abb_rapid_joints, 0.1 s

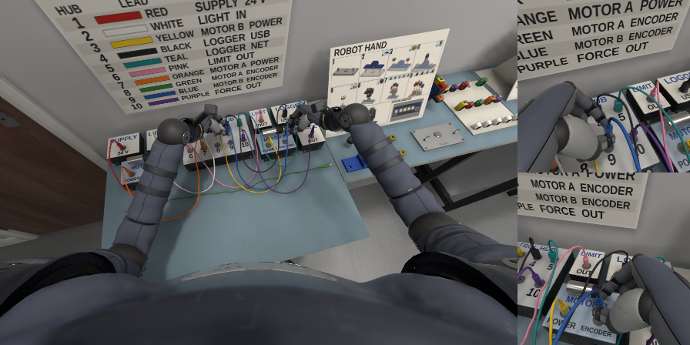R joints 22 29 -29 96 52 -55 28, 558 -99 106, -9 57 -82, 99 16 0, 0, tips 14 36 124, 16 58 126, 7 45 63, -10 43 56, -22 42 51. L joints 10 13 -16 108 19 -64 46, 550 105 112, 13 -55 -82, -97 -24 0, 0, tips 14 -37 124, 16 -59 126, 7 -45 63, -10 -43 56, -22 -42 51. Torso joints 776. Base. Head 0 63. Camera 114 0 666, 45 0 -89, 0 -100 0
T_ROB_R: MoveAbsJ [22.3,28.6,-28.6,95.6,52.4,-54.8,27.6], vmax, fine, tool0;
T_ROB_R: g_MoveTo 0.2;
T_ROB_R: Set_thumb [14.0,36.3,124.1];
T_ROB_R: Set_index [15.6,58.3,126.0];
T_ROB_R: Set_middle [6.7,44.8,62.9];
T_ROB_R: Set_ring [-10.5,42.7,56.3];
T_ROB_R: Set_little [-21.9,41.6,51.3];
T_ROB_L: MoveAbsJ [9.7,13.5,-15.8,108.0,19.1,-64.2,46.3], vmax, fine, tool0;
T_ROB_L: g_MoveTo 0.0;
T_ROB_L: Set_thumb [14.4,-36.9,124.2];
T_ROB_L: Set_index [15.6,-58.8,125.7];
T_ROB_L: Set_middle [6.7,-44.9,62.7];
T_ROB_L: Set_ring [-10.1,-42.6,56.1];
T_ROB_L: Set_little [-21.8,-41.6,51.3];
Set_torso [775.5];
Set_base [0.0,0.0,0.0];
Set_head [0.0,63.1];

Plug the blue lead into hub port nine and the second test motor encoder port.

T_ROB_R: MoveAbsJ [21.4,28.1,-29.0,94.1,52.1,-53.0,26.3], vmax, fine, tool0;
T_ROB_R: g_MoveTo 0.0;
T_ROB_R: Set_thumb [16.5,49.8,120.1];
T_ROB_R: Set_index [18.1,44.8,121.5];
T_ROB_R: Set_middle [6.7,44.8,62.8];
T_ROB_R: Set_ring [-10.7,42.9,56.0];
T_ROB_R: Set_little [-21.5,41.5,51.2];
T_ROB_L: MoveAbsJ [8.4,13.2,-16.0,105.3,18.6,-60.4,45.5], vmax, fine, tool0;
T_ROB_L: Set_thumb [17.0,-52.2,118.8];
T_ROB_L: Set_index [18.2,-42.9,120.2];
T_ROB_L: Set_middle [6.6,-44.8,63.4];
T_ROB_L: Set_ring [-10.5,-42.7,56.4];
T_ROB_L: Set_little [-21.4,-41.6,51.4];
Set_base [0.1,0.0,0.0];
